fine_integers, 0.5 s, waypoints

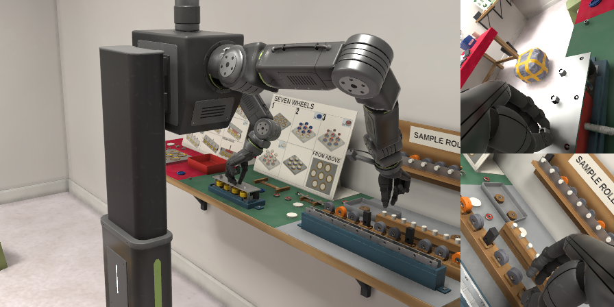R 402 -381 150, 0 0 -100, 96 29 0, 16, tips 12 25 104, 20 54 105, 5 54 106, -8 33 55, -18 33 50. L 345 173 67, 0 -1 -100, 74 -67 1, 2, tips 14 -31 104, 19 -47 105, 5 -45 105, -8 -35 48, -18 -34 43. Base. Camera -705 -1219 640, 57 78 -27, 81 -59 1
40162,-38054,15043,18699,25234,-34,1630,1229,2501,10432,2014,5374,10536,501,5408,10570,-830,3346,5540,-1797,3312,5018,34530,17274,6694,28645,12703,-45,225,1357,-3099,10449,1944,-4660,10485,531,-4508,10478,-829,-3481,4758,-1806,-3433,4316,0,0,0

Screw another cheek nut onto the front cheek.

40122,-38007,15097,18694,25234,-26,1636,1233,2461,10435,2014,5380,10534,501,5415,10568,-834,3340,5531,-1778,3313,5031,34506,17373,6761,30767,6286,53,0,1233,-4154,10085,1880,-4285,10357,540,-4230,10343,-834,-3501,4741,-1736,-3357,4369,-3,11,2
